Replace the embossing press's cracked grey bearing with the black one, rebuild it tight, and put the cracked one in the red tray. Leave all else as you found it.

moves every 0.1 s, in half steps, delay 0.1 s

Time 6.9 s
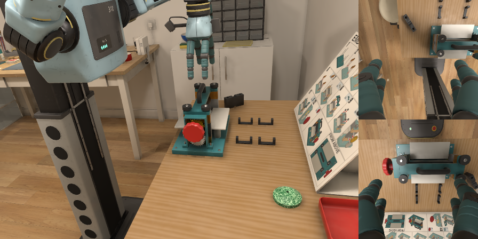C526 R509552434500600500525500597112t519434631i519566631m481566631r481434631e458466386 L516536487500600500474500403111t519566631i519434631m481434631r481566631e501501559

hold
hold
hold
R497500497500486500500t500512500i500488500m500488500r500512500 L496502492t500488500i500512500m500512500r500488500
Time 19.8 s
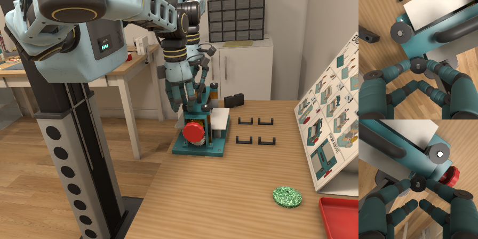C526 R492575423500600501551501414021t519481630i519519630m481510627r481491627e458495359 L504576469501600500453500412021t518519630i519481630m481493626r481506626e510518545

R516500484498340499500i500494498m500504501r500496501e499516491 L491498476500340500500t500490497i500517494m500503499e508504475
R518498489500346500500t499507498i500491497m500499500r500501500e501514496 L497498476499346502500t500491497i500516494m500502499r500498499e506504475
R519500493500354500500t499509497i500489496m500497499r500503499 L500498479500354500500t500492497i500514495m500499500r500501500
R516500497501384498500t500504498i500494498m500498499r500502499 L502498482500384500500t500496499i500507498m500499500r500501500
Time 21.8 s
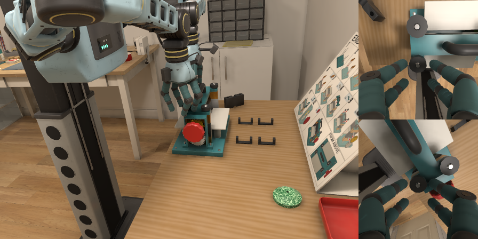C526 R492575423500600500550500414033t518475631i519525631m481525631r481475631e459495360 L503575469500600500452500412034t518525631i519475631m481475631r481525631e510518545

R492498525500660500500e514480521 L517498518500660500500
R498500525500660500500e517482524 L519500512500660500500
R505500525499660502500e519486525 L521500507500660500500
R510498522500658500500e517484526 L522500503500658500500
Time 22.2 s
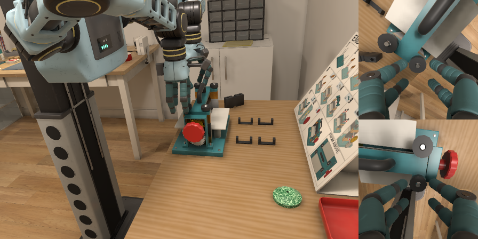C526 R492575427500600500465500406033t518475631i519525631m481525631r481475631e461492363 L506575471500600500402500481034t518525631i519475631m481475631r481525631e510517547

R511498518500650500500e515484526 L520498498500650500500
R512498514500634500500t500506500i500494500m500496500r500505500e512484523 L518498495498634499500t500495500i500506500m500504500r500495500
R508500509500594500500e510492516 L510498495498594499500
R505500504500552500500m500496500r500505500e506494508 Lm500504500
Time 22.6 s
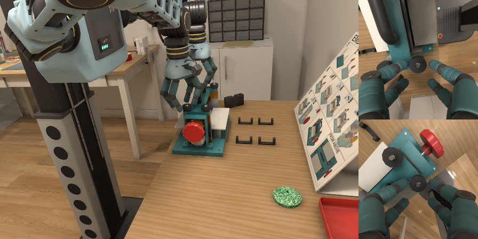C526 R494575430500600500411500455026t518479632i519521631m481523631r481478631e463489367 L509575471500600500416500554027t518522631i519479631m481478631r481522631e510517547

Rt500501499m500496500r500503500 L501500498501520498500t500499500i500502499m500501500r500499500
R498498499500500500500t500508497i500490496m500492497r500509497 L498500499501500498500t500494498i500512496m500510497r500490497
R492500498500464500500t500513495i500480492m500483494r500517493 L493498502500464500500t500486494i500523490m500521491r500479491
R487500494500422500500t500516494i500477490m500481492r500519491 L486498504500422500500t500483493i500527487m500525488r500475488
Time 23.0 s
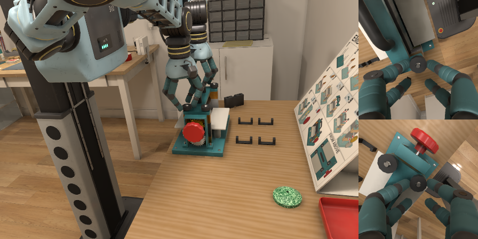C526 R494575430500600500409500459023t518481631i519520631m481515629r481486629e463489367 L510576470500600500418500557021t518519630i519481631m481486629r481513629e510517547

R483498488501384498500t500514495i500479492m500487495r500513495 L479498506500384500500i500527487m500520490r500480490
R482498484501360498500i500481493m500495499r500505499e485514476 L475498505500360500500t500484494i500527488m500511495r500489495
R486498479501346498500t500510497i500484494m500500501r500500501 L473498500500348500500t500486495i500524490m500508497r500492497e501498496
R491498476500342500500t500508498i500487496m500503502r500497502 L472498495500342500500t500487496i500522491m500506498r500494498
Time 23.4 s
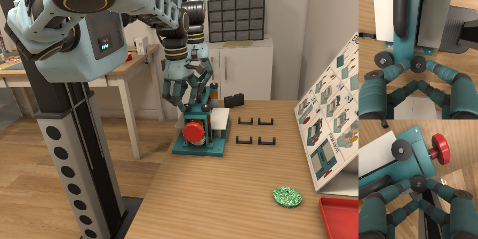C526 R492576428500600500456500410022t518482630i519519631m481507627r481494626e461491364 L507576471500600500400500492020t518518630i519482631m481494626r481505626e509517547

R495498475500340500500t500507499i500490497m500505502r500495502 L474498490500340500500t500489497i500520492m500504499r500496499
R502498475500340500500t500505499i500492498m500507502r500493502 L478498484500340500500t500491498i500518494m500502500r500498500
R505500477500340500500t500504499i500494498m500507502r500493502e488518479 L483498482500340500500t500494498i500515495m500499501r500501501
R511500478501340498500i500495499m500506502r500493502e492514487 L486498479500340500500t501496499i500511497m500496502r500504502
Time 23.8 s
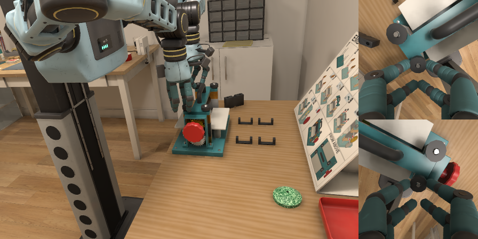C526 R492575424500600500541500409023t518481631i519520631m481513629r481488628e459495360 L503575469501600500443501418020t518518630i519481631m481493627r481506627e510518545

R514500481501340498500t500503499i500496499m500505501 L491500476500340500500t501497499i500509497m500494502r500506502
R517500487501342498500 L495500475498340499500t500498499i500507498m500493502r500507502
R518500491500350500500t500505499i500494499m500500499r500501500 L501500477498350499500t500498500i500506499m500494502r500506502
R518500495498366499500m500498500 L504498480498366499500t500499500i500504499m500497501
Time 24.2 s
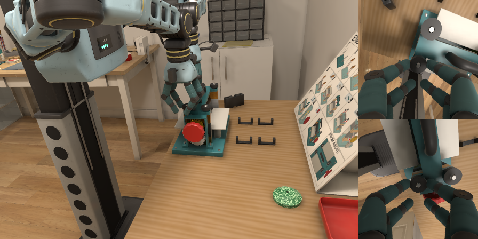C526 R495575421500600501596500473023t519481631i519520631m481518630r481484630e458497358 L503575466500600500527500404022t518519630i519481631m481487629r481513629e511519541

R513500498498404499500t500501500i500498500m500499500r500501500e507506504 L502500486500406500500t500499500i500501500m500501500r500499500
Rt500498500i500501500m500501501r500498500 L501500492500446500500t500501500i500499500m500502499r500497499e503494490
Rt500496500i500504500m500504500r500496500 L499500497t500503500i500497500m500500499r500500499e501494496
R498500499500500500500t500495499i500506499m500506500r500494500 L497500501500500500500t500505500i500495500m500497500r500503500
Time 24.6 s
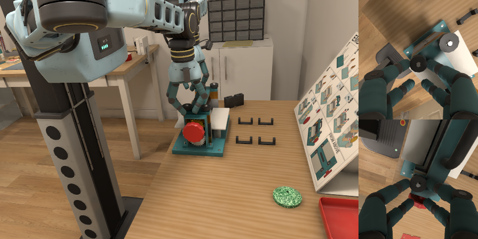C526 R497576421500600500599500514026t519479631i519521631m481517630r481484630e459498359 L503575464500600500563500422025t518521631i519479632m481487629r481512629e512519540

R491498501500538500500t500496500i500505500 L496498507500538500500t500506500i500495499m500491501r500510501
R485498501500578500500i500502500m500504501r500495501 L492498512500580500500t500503500m500491502r500510502
R480498504500618500500t500499500m500503501r500496501e494490498 L492498518500618500500i500498500m500492502r500509502
R479498508500642500500m500503501r500496501e497486503 L493498521500640500500m500495501
